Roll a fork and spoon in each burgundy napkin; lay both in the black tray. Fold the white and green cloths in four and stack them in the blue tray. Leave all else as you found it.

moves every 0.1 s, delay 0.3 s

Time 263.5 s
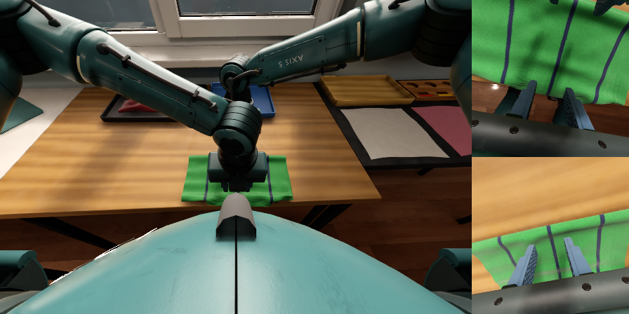C552 R499599333500599490600500500042e562513311 L499599304500599510600500500042e431517311 E500552

hold
hold
hold
R500503500 L500502500
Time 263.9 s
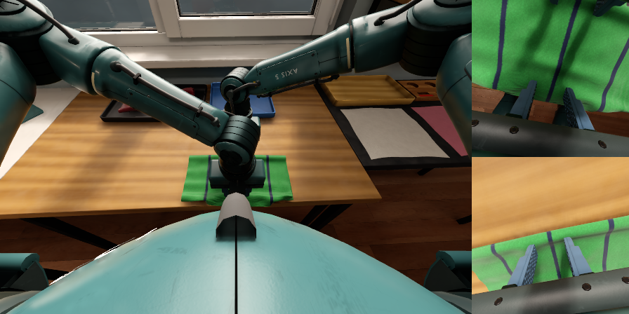C552 R499603333500599490600500500042e561515312 L500604304500599510600500500042e432519312 E500552

R500508499 L500507500
R500509499 L500508501
R500506500 L500506501
R500504500 L500504500
R500505500 L500503500
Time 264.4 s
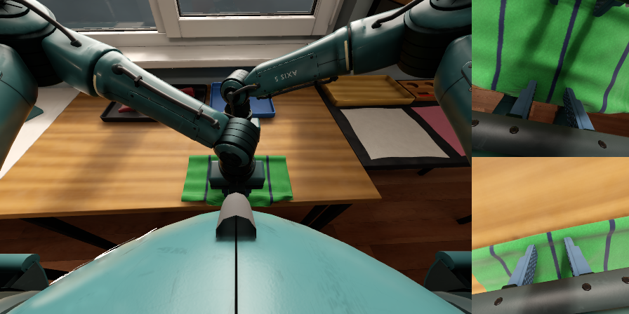C552 R500605333500599490600500500042e561517312 L500606304500599510600500500042e432520312 E500552

R500504500
hold
L500504500
L500503500
R500503500
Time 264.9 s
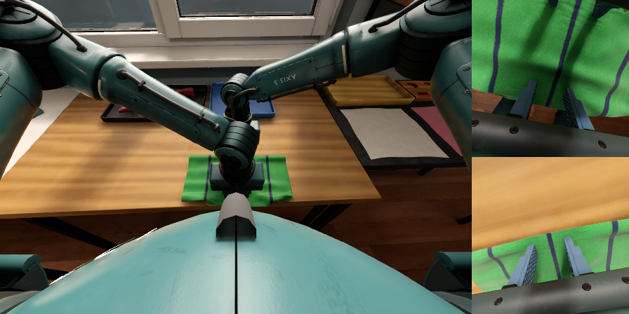C552 R499606333500600490600500500042e561517312 L500606304500599510600500500042e432521313 E500552

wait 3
R500503500499500500492 L500503500500500500492
hold
R500504500
R501504500500500499492 L499503500500500500492
hold
R501504500500500500492 L499503500499500501492
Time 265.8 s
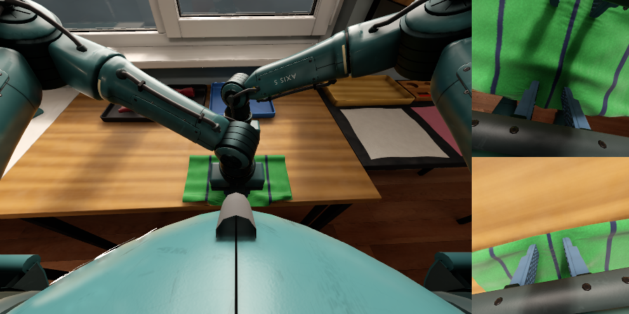C552 R499606333499599489600501500034e561517312 L500606304500599511600500500034e432521313 E500552

hold
R502503500499500499492 L500503500500500500492
hold
R500504499500500500495 L499503500500500500496
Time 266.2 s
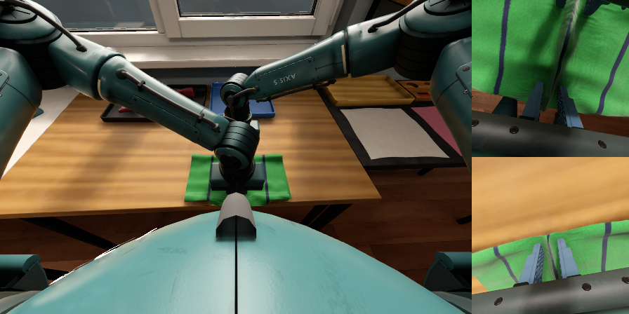C552 R499606333499600490600501500019e561517312 L500606304500599510600500500019e432521313 E500552

hold
R502504500499500500497 L499503500500500500497
hold
hold
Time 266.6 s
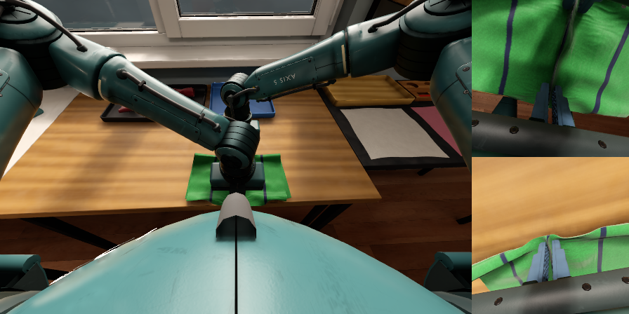C552 R499606333499600490600501500004e561517312 L500606304500599510600500500005e432521313 E500552

R501504500500500499500
hold
hold
hold
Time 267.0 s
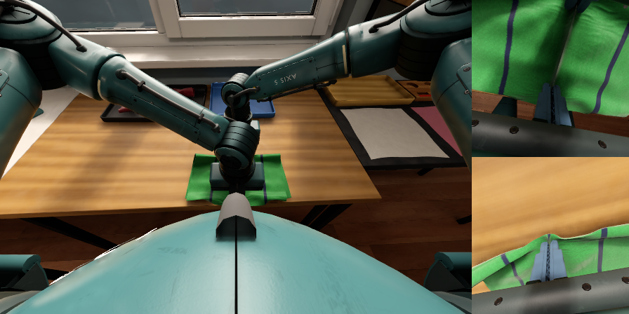C552 R499606333499599490600501500002e561517312 L500606304501599511600499500002e432521313 E500552

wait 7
L499504500
hold
R501503500
hold
hold
R501501500 L499501500
R501498500 L499498500
R501494500 L499494500
R500490500 L500490500
R500488500 L500489500
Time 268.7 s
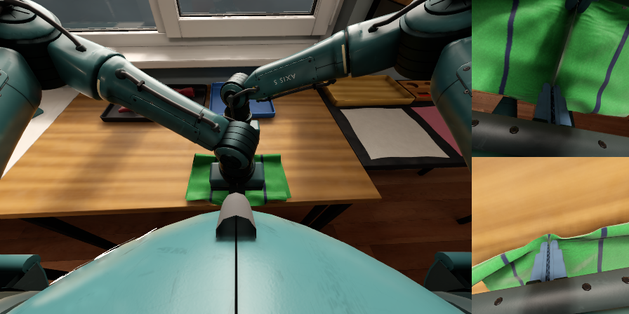C552 R499605333500599490600500500002e561517312 L500606304500599510600500500002e432520312 E500552

R500489500 L500489500
R500489500 L500489500
R500490500 L500490500
R500491500 L500492500
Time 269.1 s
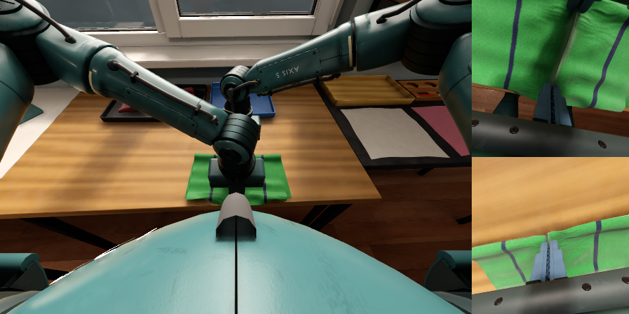C552 R500601333500599490600500500002e562514311 L499601304500599511600500500002e431518312 E500552

R500494500 L500494501
R500497500 L500496501
hold
hold
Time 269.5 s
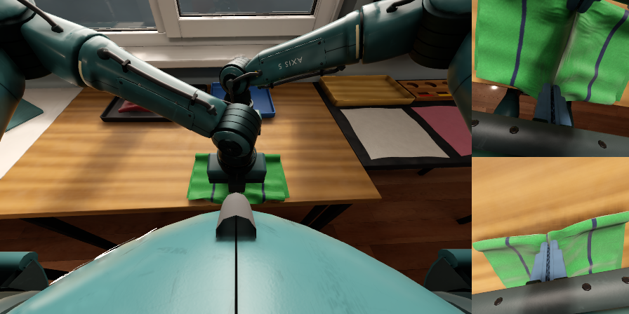C552 R500597333500599490600500500002e562512310 L499597304500599510600500500002e430516311 E500552

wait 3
R500496500 L500497499
R500492500 L500493499
R500489500 L500489500
R500487500 L500487500
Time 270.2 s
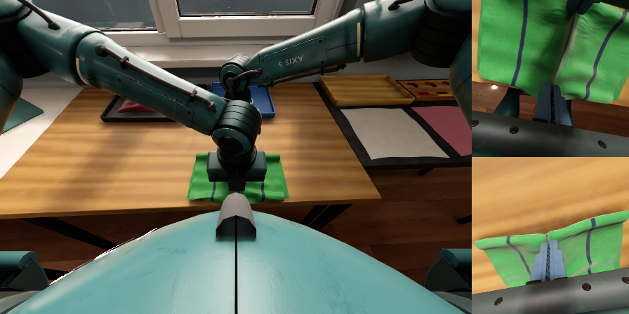C552 R500596333500599490600500500002e562512310 L499597304500599510600500500002e430515311 E500552

R500486500 L500487500
R500487500 L500487500
R500489500 L500489500
R500491500 L500491500
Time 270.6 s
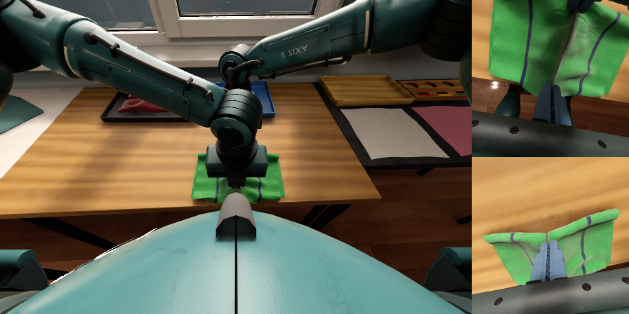C552 R500590333500599490600500500002e563509309 L499591304501599511600500500002e429513310 E500552

R500495500 L500495501
L500498501
L500500500
hold
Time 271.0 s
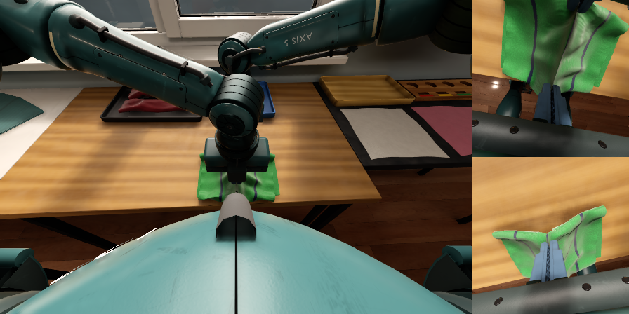C552 R500587333500599490600500500002e564507309 L499587304500599510600500500002e428511309 E500552

R500500500 L500500500
R500497501 L500497501
R500493503 L501494503e501494498
R501489505 L502489504
R502486505 L502486505
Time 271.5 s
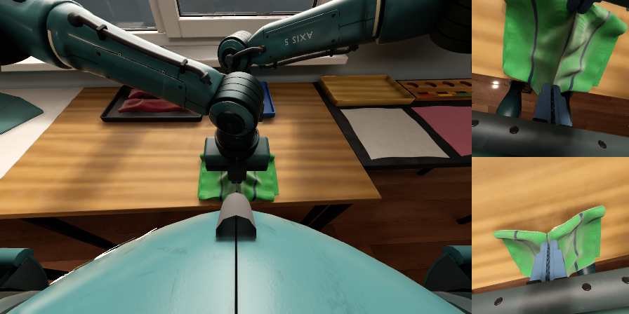C552 R500586333500599490600500500002e564507308 L499587304500599510600500500002e428511309 E500552

R502484506 L501484506
R502483506 L501483506
R501483506 L502484506
R501484506 L502484506
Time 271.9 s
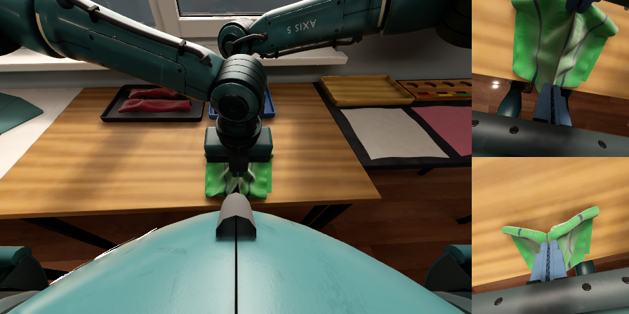C552 R500580335500599490600500500002e564505308 L500581307500599510600500500002e427508308 E500552

R501485506 L501484506
R501484506 L502484505
R502484505 L502484505
R502484506 L502485506
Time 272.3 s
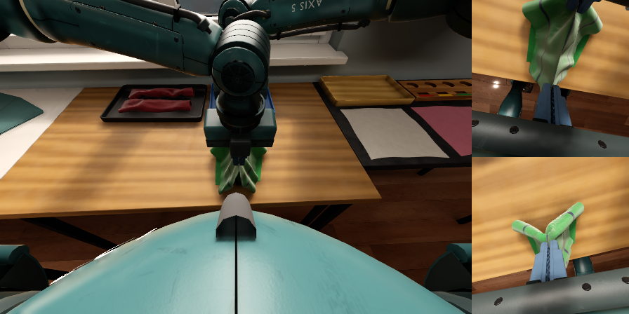C552 R501573338500599490600500500002e564503307 L501573309501599510600499500002e426505307 E500552

R501488505 L501488505
R500492503 L501492503
R500496501 L500496501
hold
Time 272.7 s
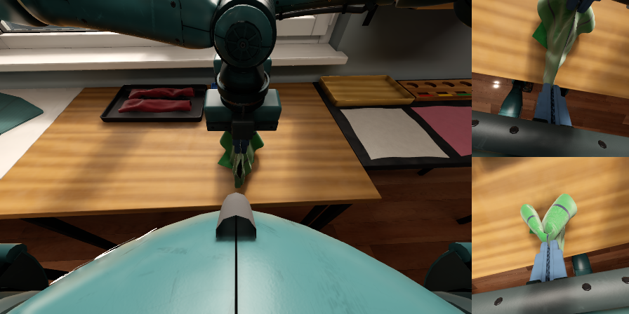C552 R501566340500599490600500500002e564501306 L501567312500599510600500500002e426503306 E500552

R500500500
hold
hold
hold
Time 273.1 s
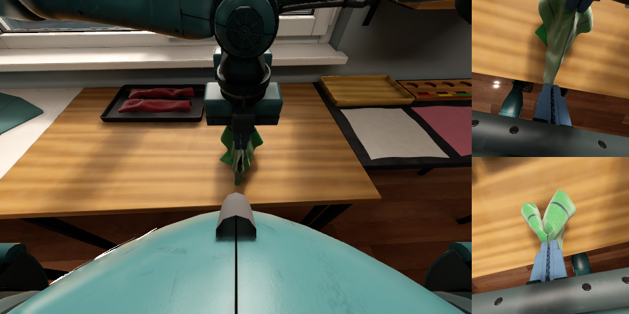C552 R501565340500599490600500500002e564501306 L501566312500599510600500500002e426503306 E500552

hold
hold
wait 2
R499502500 L499502500500500501500
R497505500 L497505500
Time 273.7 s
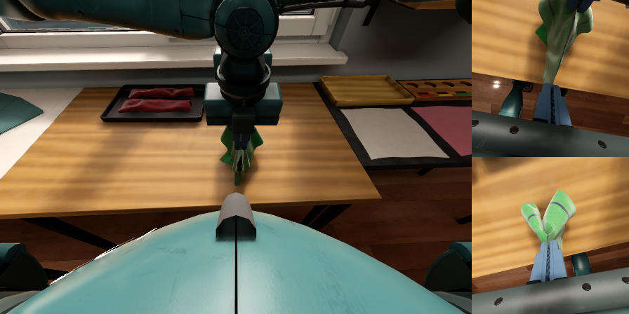C552 R502565340500599490600500500002e564501306 L501566312500599510600500500002e426503306 E500552

R494508501500500501500 L495508501500500501500
R493510501500500502500 L493511501500500501500
R491513501500500502500 L491513501500500502500e496502500
R488515501500500502500 L489514501500500502500e495502499
R486515501500500503500 L486514501500500502500
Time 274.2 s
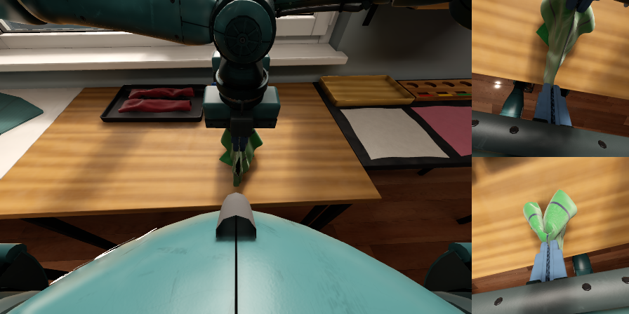C552 R500568340499599490600501500002e563503307 L500569312499599510600501500002e426504306 E500552

R484514501500500503500 L484515501500500503500
R483513501500500503500 L483514501500500503500
R482513501500500503500e487506503 L482513501500500503500
R481513501501500503500 L481513502500500503500
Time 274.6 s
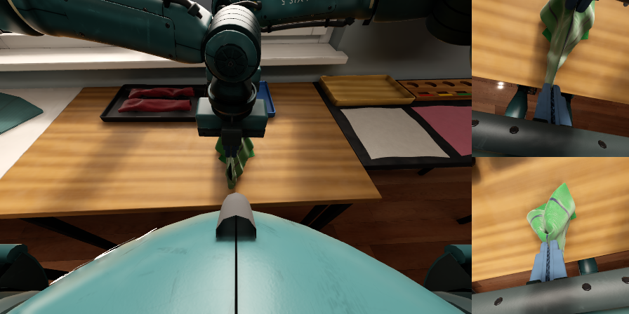C552 R494574341495599489600505500002e559507309 L494575312496599510600504500002e423506306 E500552

R481513502501500503500 L481513502500500504500
R482514502500500504500 L482514501500500504500
R483514502500500504500 L483514502500500504500
R483514501500500504500 L482514502500500504500
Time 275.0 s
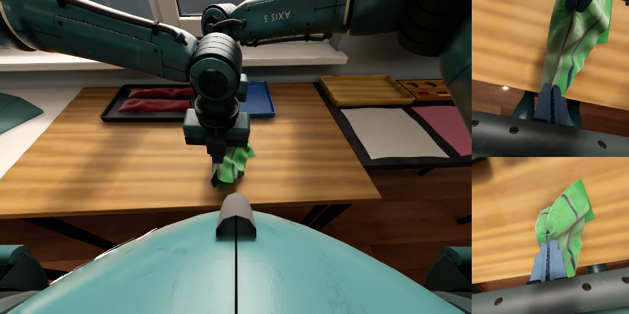C552 R486580341491599490600509500002e554510310 L486581313491599510600509500002e418508306 E500552

R482514502500500504500 L482514502500500504500
R482514502500500504500 L482514501500500504500
R482514502500500504500 L483514501500500504500
R483514502500500504500 L483514502500500504500e495503499
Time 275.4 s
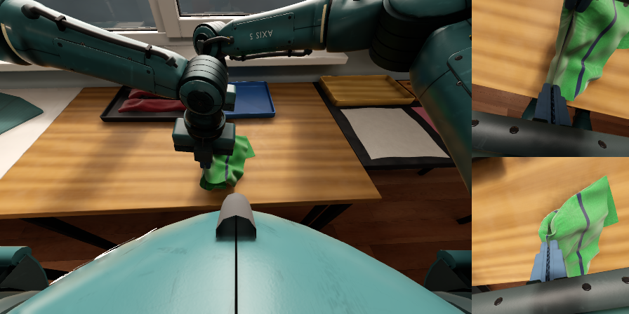C552 R478586342486598489599515500002e549516312 L478587314485598510599515500002e414511305 E500552

R483515501500500504500 L483514502500500504500e495503499
R483514501501500504500 L483513501500500503500e493504498
R482514501501500504500 L483514501500500503500
R484513501500500503500 L484513501500500503500
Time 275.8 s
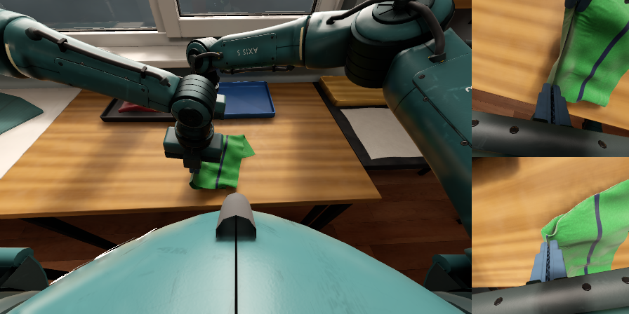C552 R471593343480597489598520500002e544522312 L471594315479597510598521500002e412513305 E500552

R485512501500500503500 L485512501500500503500
R487510501 L487510501
R489509501500500502500 L489509500500500502500
R492507501 L492507500
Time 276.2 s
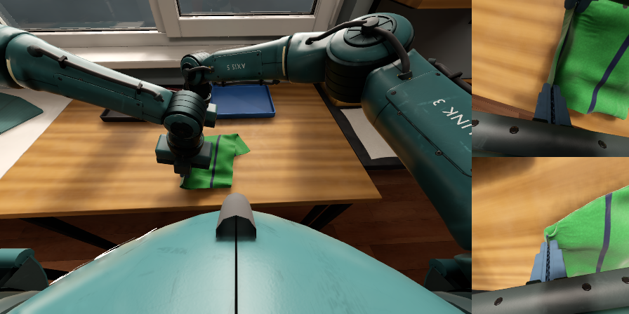C552 R463598344475596489597525500002e539527312 L463599315475596510597525500002e408515304 E500552

R495504500 L495505501500500501500
R497502500
R499501500500500501500
hold
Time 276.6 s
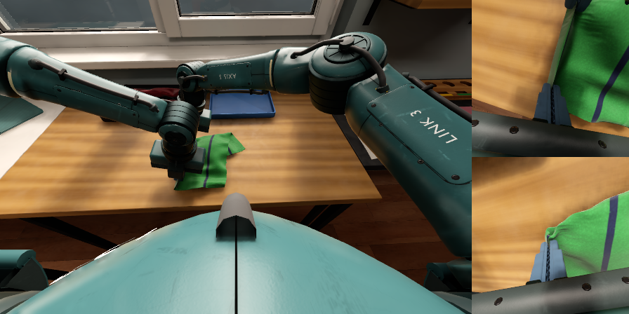C552 R459602344473596489596527500002e535531311 L459603315473596510596527500002e406517304 E500552

hold
R500498500500500500528 L499495500500500500528
R500496500500500499500 L499491500500500499500
R500494500 L499487500500500498500
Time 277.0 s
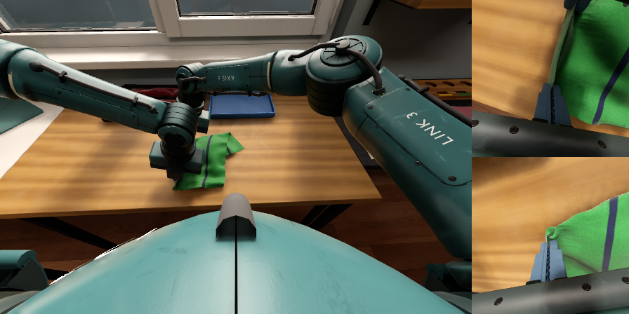C552 R458602344472595489596528500002e535531312 L459603316473596510596528500002e406517304 E500552

R499493500 L499486500500500498500
R499491500500500499500 L499486500500501498500
R500490500 L499487500499503498500
R500489500500500499500 L499490500498505498500
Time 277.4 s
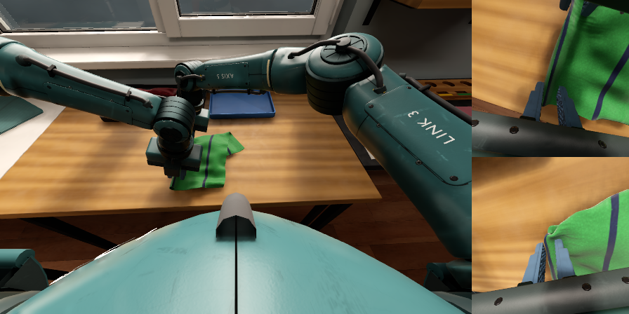C552 R458600344473596489596527500025e535530311 L458599316475596510597526500030e404515301 E500552

R500488500500500499500 L500493500498508498500
R502488500500500498500 L501495500498510498500e496497496
R505488500501500498500 L500495500498511498500e495496495
R508488500501499497500 L500495500497512498500
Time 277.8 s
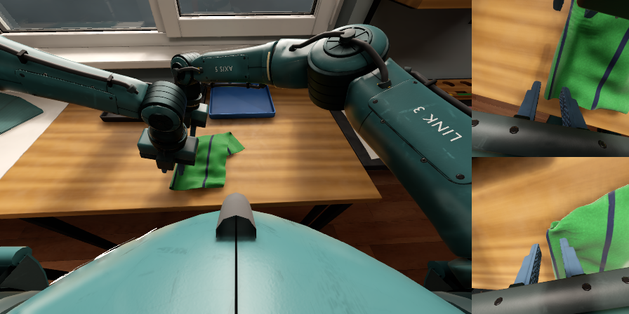C552 R458596344474596490597526500030e535527311 L458594316478597510597522494030e400513299 E500552

R511489500501499496500 L501495500497512497500
R514488501502499496500 L501494501497513497500
R518488500502498495500 L501493500496514497500
R519488500502498495500 L501493500496515497500
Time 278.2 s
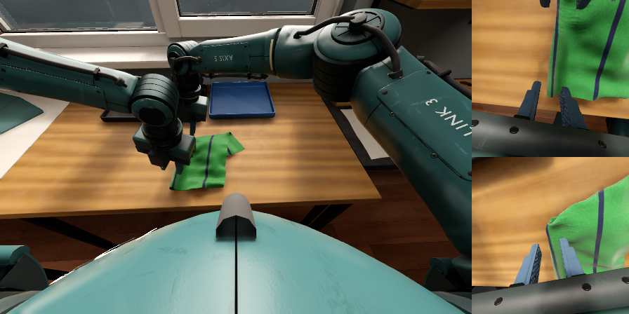C552 R461591344478597490598522501030e536522311 L458592316483598510595519476030e397513296 E500552

R519488501503499495500 L500493500496516496500
R520487500503498494500 L500492500496517496500
R521485500502498494500 L501492500496517496500
R521485500502498494500 L501493500496517496500e494499494
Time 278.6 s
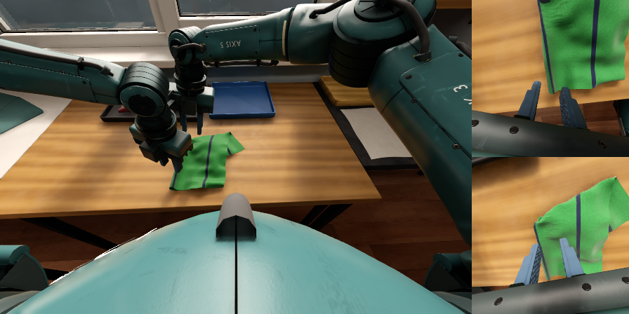C552 R470585344486599494599514504030e541516310 L458588316491599507587511451030e393513293 E500552

R521486500503498494500 L500493500496518496500
R521488500503498495500 L501493500497518497500
R522490500502498496500 L502495499497518498500
R523494499501495497500 L503497500498518499500
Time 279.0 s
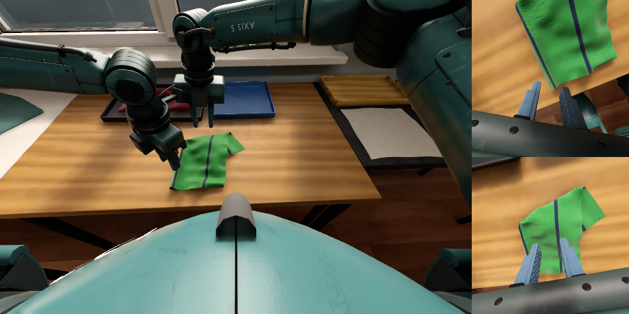C552 R478579344495600498600506507030e546509309 L458585316497600503573504432030e390514291 E500552

R524497498500493499500 L503498500500518500500
R524499498499493500500 L504499500500518500500
R524499498500493500500e521494497 L504499500500518500500
R524500498500492500500e521493496 L504499500500518500500
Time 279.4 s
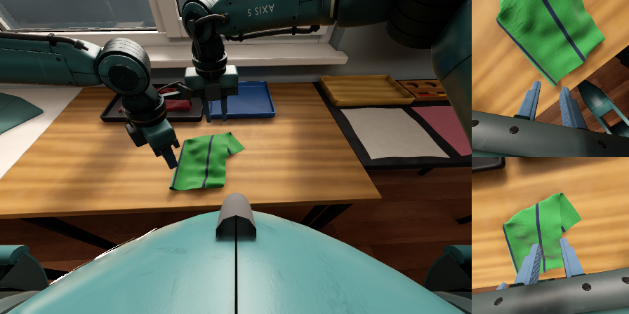C552 R488575343500600500599500513030e554505308 L459583316500600500552500415030e390515291 E500552

R524500497500492500500e522497497 L503498500500518500500
R524500498500493500500 L503499500500518500500
R524500498499493500500 L504499500500518500500e502498502
R524500498499493499500 L504499500500518500500e503497502
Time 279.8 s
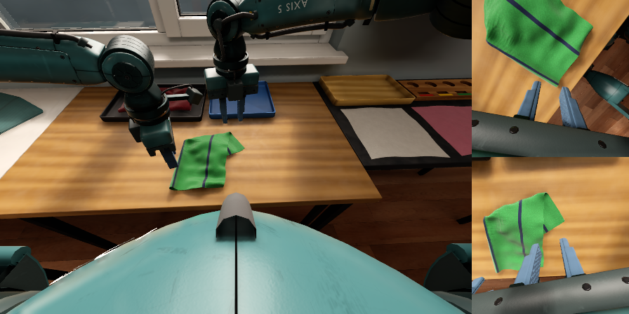C552 R498575343499600500597500525030e564503307 L461583315500600500526500403030e391515292 E500552

R524500497500492499500 L504499500500518500500
R524500497500492500500 L504499500500519500500
R524500498500493500500 L504498500500519500500
R524500498500493500500 L503498500500518499500
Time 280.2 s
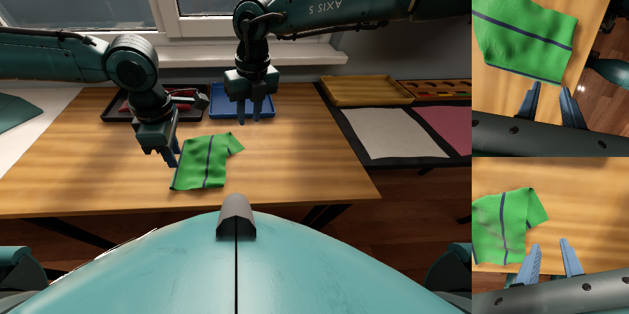C552 R509575342500600500594500535030e574503305 L463582316500600500498500400030e392515293 E500552

R522500498500493500500 L503499500500518499500
R519500497499492500500 L504499500500518500500
R515500497499492500500 L504499500500517500500e504498503
R508500498 L502499500500510500500
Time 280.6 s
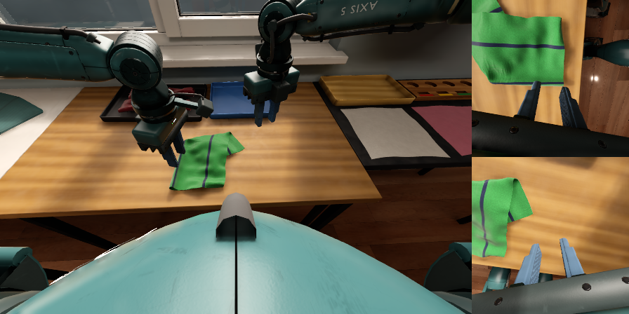C552 R521575340500600500588500547030e583504302 L464581316500600500467500406030e393516294 E500552

hold
hold
hold
R503500499500496500500 L502500500500508500500
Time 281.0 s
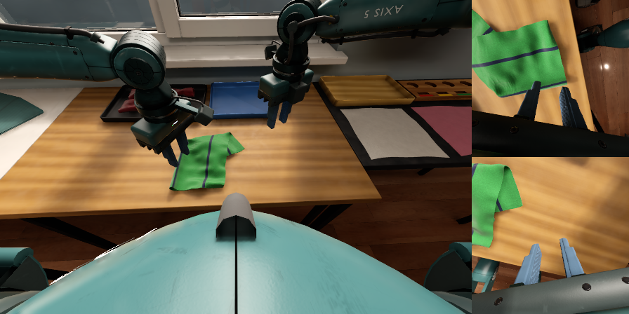C552 R525575340499600500585501553030e587504301 L465581315500600500452500412030e394516295 E500552

R506501497500492500500 L503499500500516500500
R508501496500492500500 L504499500500518500500
R508501497500492500500 L504499500500518500500
R507500497500492500500 L503499500500518500500
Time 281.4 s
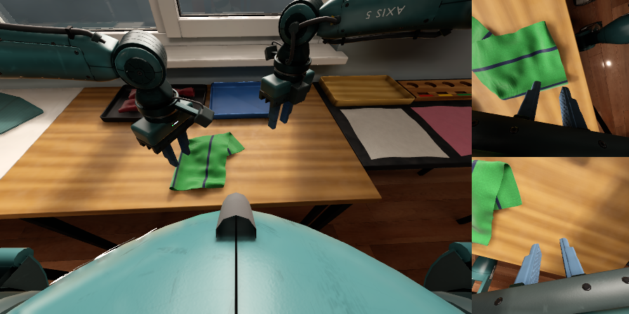C552 R526575339500600500581500558030e588505300 L466581315500600500442500419030e394516295 E500552

R507501496500492500500 L503499500500519500500
R507501497500491500500 L504499500500519499500e503498501
R507501497500491500500 L505500500500518499500
R507500496500492500500 L505501499500518500500
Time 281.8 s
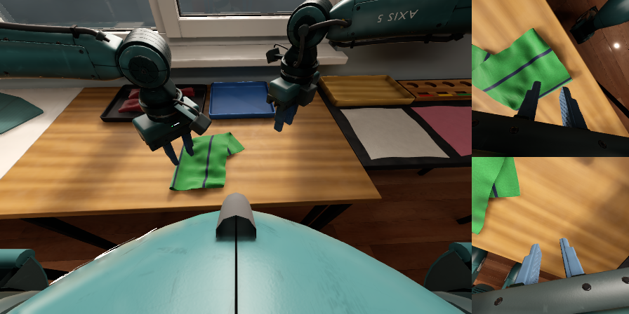C552 R530576337500600500573500568030e592506299 L468581315500600500421500438030e396517297 E500552

R506500496500492500500 L506503499500518500500
R507501497500492500500 L507504499500518500500
R507501497500492500500 L507504499500518500500
R507501496500492500500e505498496 L507503499500518500500
